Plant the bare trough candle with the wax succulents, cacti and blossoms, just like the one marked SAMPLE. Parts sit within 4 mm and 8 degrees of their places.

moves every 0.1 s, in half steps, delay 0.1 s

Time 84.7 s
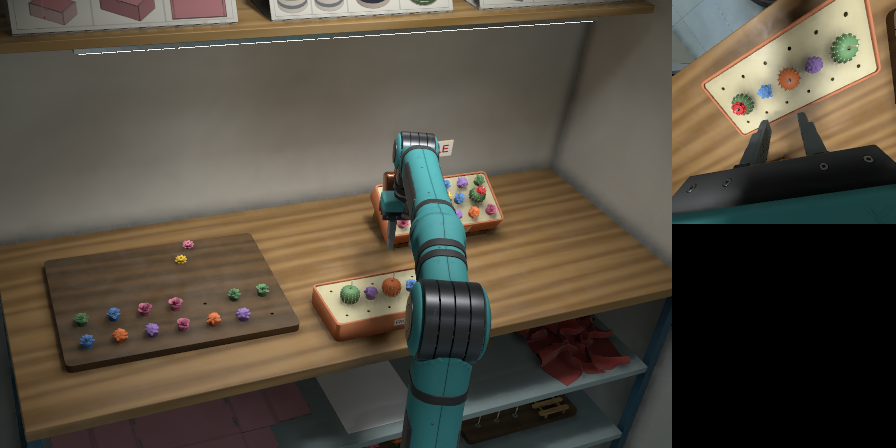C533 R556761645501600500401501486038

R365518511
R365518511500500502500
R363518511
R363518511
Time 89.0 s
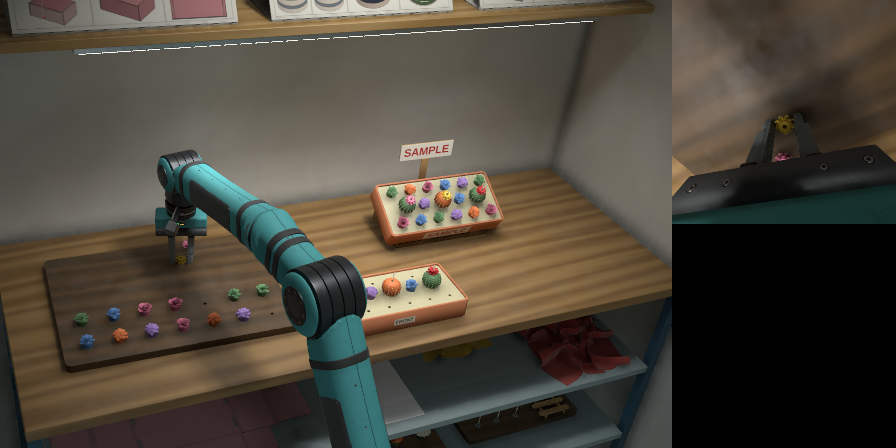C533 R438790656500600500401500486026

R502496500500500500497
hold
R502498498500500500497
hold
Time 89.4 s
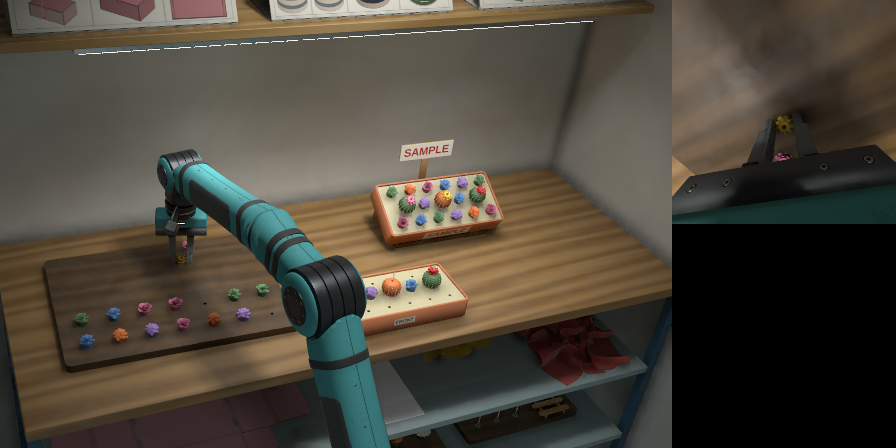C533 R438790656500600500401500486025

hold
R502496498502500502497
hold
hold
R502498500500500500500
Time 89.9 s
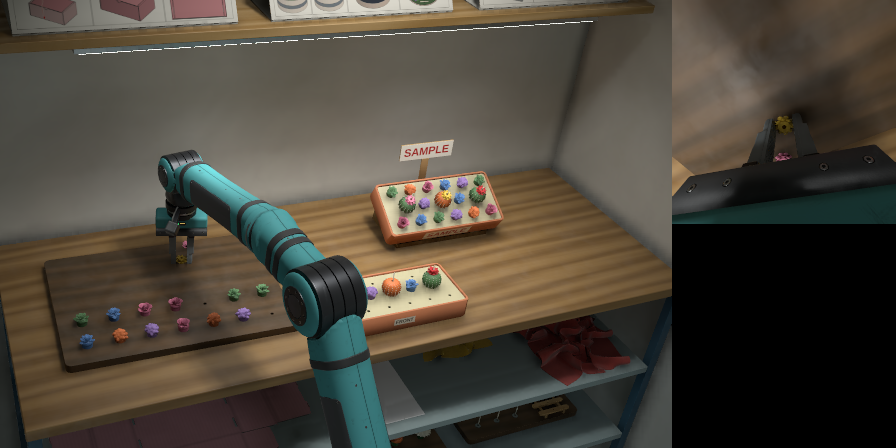C533 R438790656500600500401500486024

R502494500
R504478499
R513460496
R546452488
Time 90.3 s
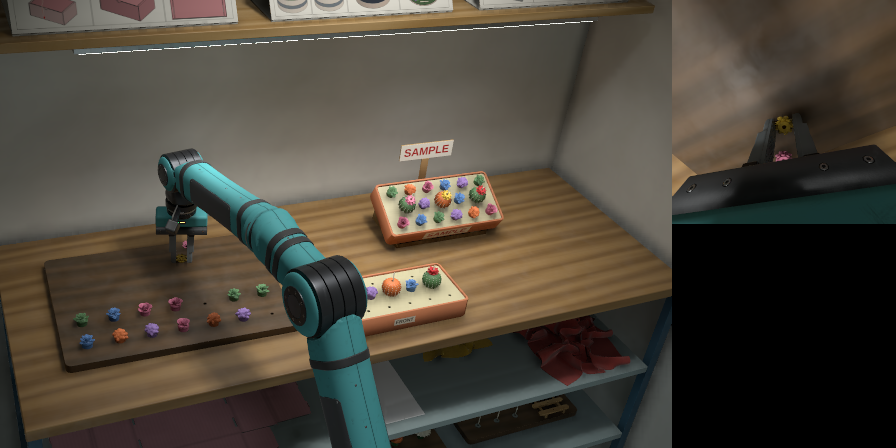C533 R438788656500600500401500486024

R583456482
R614462478
R625466476
R627470474
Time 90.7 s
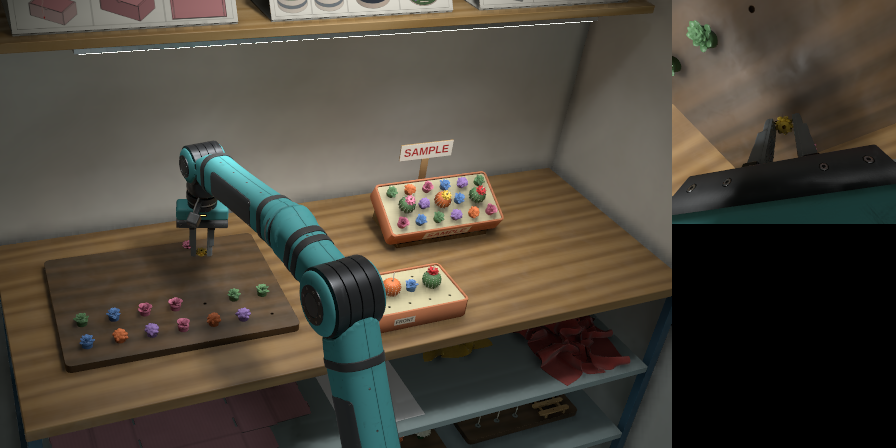C533 R452781654500600500401500486024

R629472474
R631472472
R631470472
R629470472
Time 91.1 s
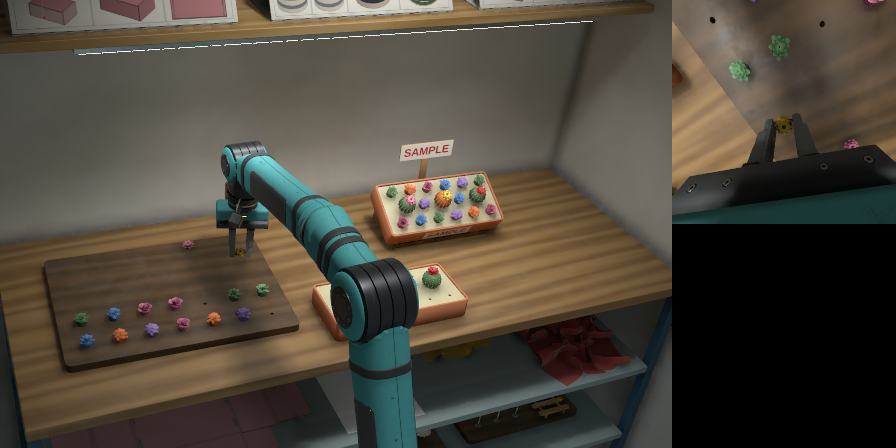C533 R474777649499600500401499486024

R629470474
R629472474
R629472474
R629470474
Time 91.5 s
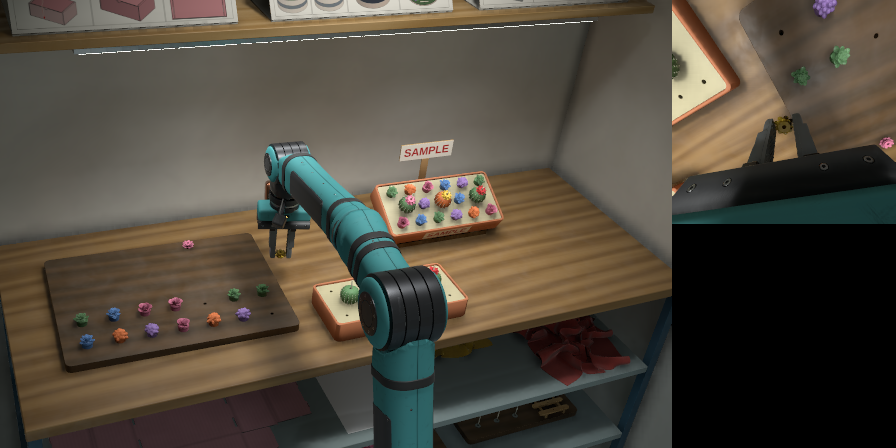C533 R497772645499600500401499486024

R629470474
R629470472
R629472472
R629472472
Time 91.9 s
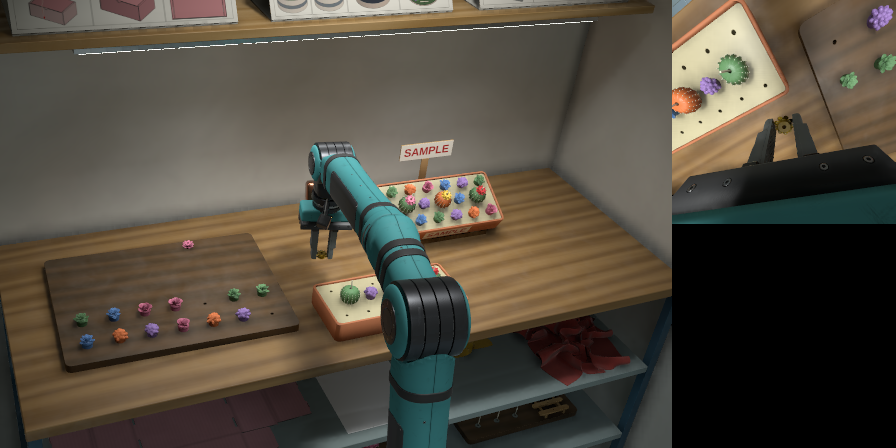C533 R519767641499600500401499486024

R629472474
R629472474
R625474475
R610486477
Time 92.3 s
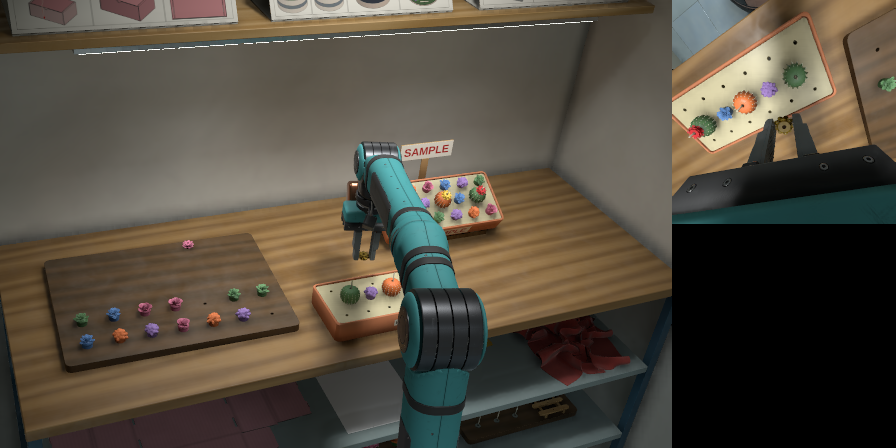C533 R542763636499600500401499486024

R590500481
R556518488
R527526492
R507522497
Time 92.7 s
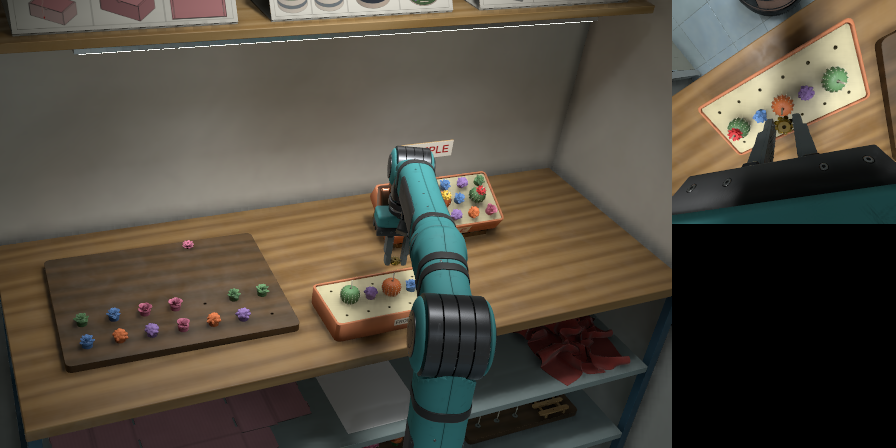C533 R556764633499600500401499486024

hold
hold
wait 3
R496498497
hold
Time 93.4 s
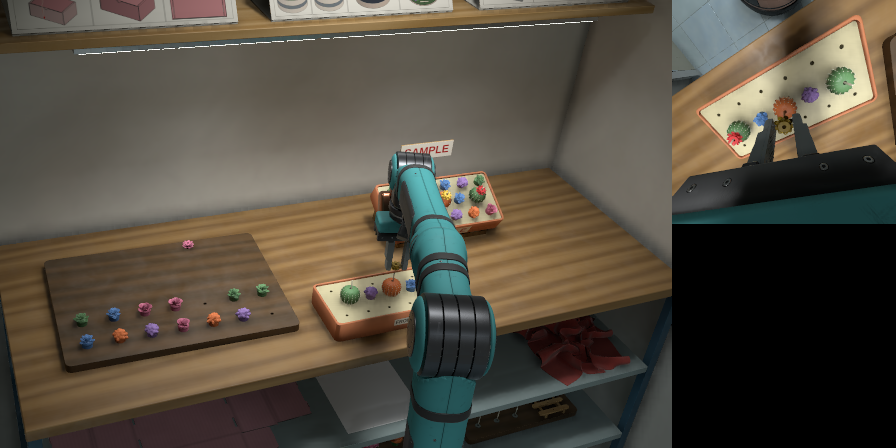C533 R556766633500600500401500486024

R496498497
hold
hold
R498500498
R500506498
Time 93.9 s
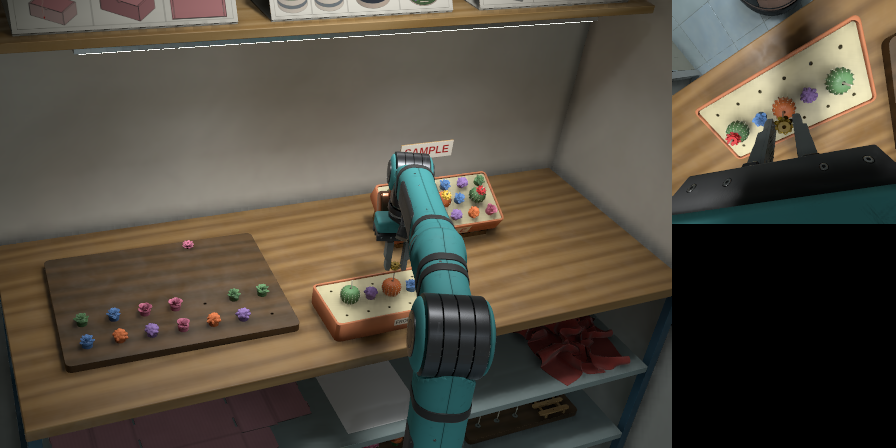C533 R556766633500600500401500486024

R501510496
R501512496
R499512496
R498512498
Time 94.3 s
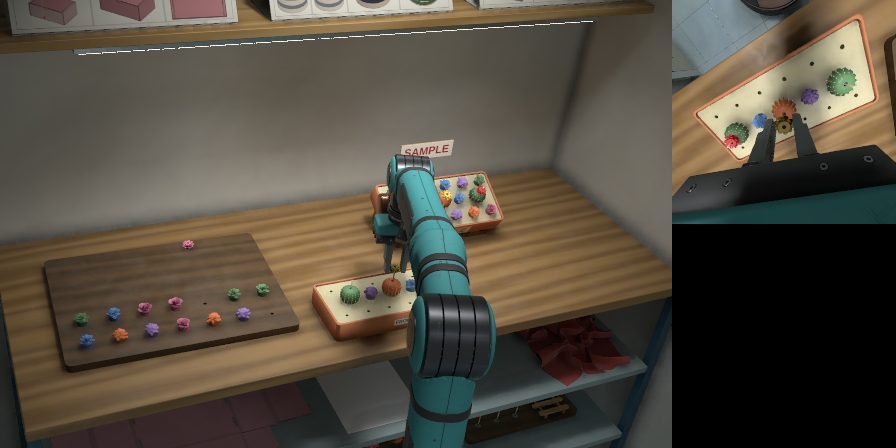C533 R556768633500600500401500486024

R500512500
R500512500
R500512498
R499512496
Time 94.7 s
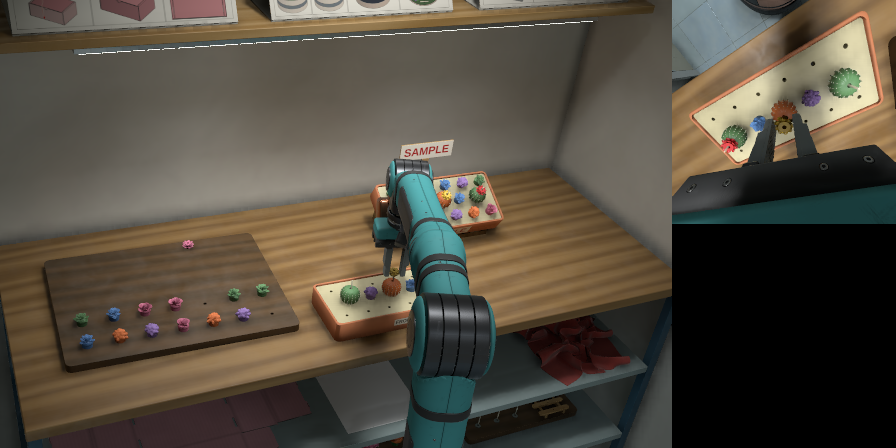C533 R556771633500600500401500486024

R499512496
R500510498
R500510498
R500508500
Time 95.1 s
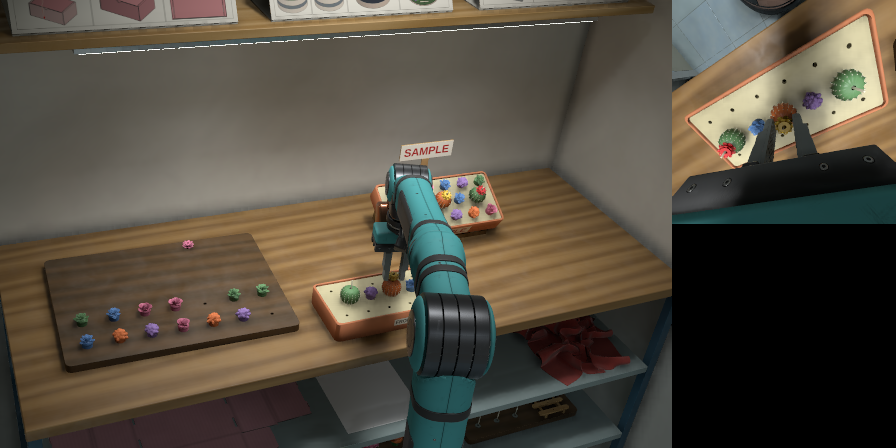C533 R556773633500600500401500486024

hold
hold
R498498498500500500508
hold
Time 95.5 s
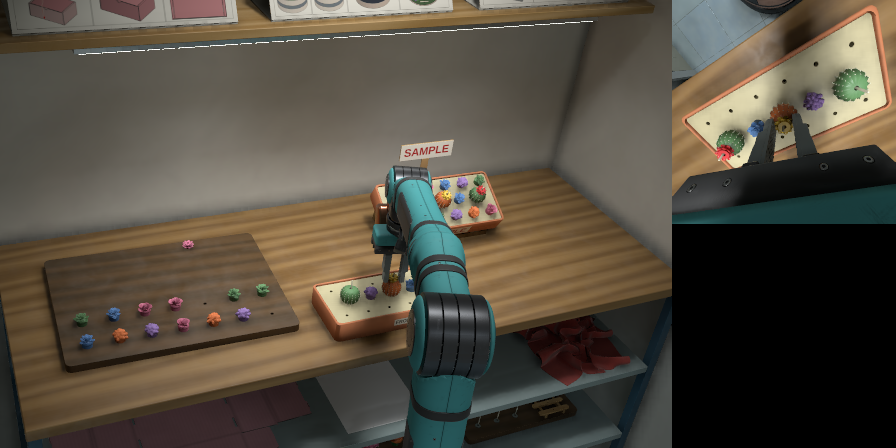C533 R556774633500600500401500486024

hold
R500498498
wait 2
R500476498
R496452497
R481422503
